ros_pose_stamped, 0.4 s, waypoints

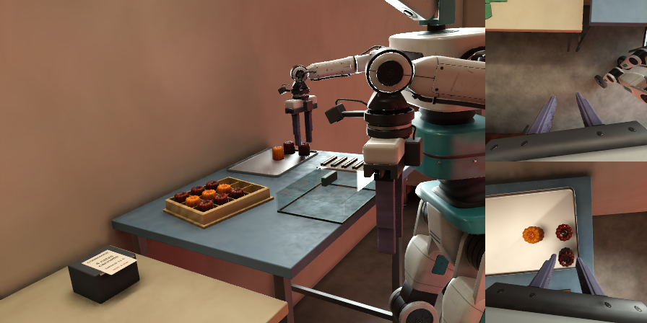R 313 -591 60, 0 0 -100, -80 -60 0, 50. L 363 490 169, 0 0 -100, -51 -86 0, 50. Base. Camera 598 1148 508, -2 -96 -28, -99 5 -10
right_pose: {position: {x: 0.3127, y: -0.5906, z: 0.0604}, orientation: {x: 0.894, y: -0.447, z: 0.000, w: 0.000}}
right_gripper: {position: 0.0497}
left_pose: {position: {x: 0.3628, y: 0.4903, z: 0.1688}, orientation: {x: -0.964, y: 0.267, z: 0.001, w: 0.002}}
left_gripper: {position: 0.0500}
base: {forward: 0.0000, left: 0.0000, turn_left: 0.000}

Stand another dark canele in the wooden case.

right_pose: {position: {x: 0.3124, y: -0.5900, z: 0.0505}, orientation: {x: 0.896, y: -0.444, z: 0.002, w: 0.000}}
right_gripper: {position: 0.0427}
left_pose: {position: {x: 0.3621, y: 0.4908, z: 0.1690}, orientation: {x: -0.964, y: 0.267, z: 0.003, w: 0.000}}
base: {forward: 0.0000, left: 0.0000, turn_left: 0.001}
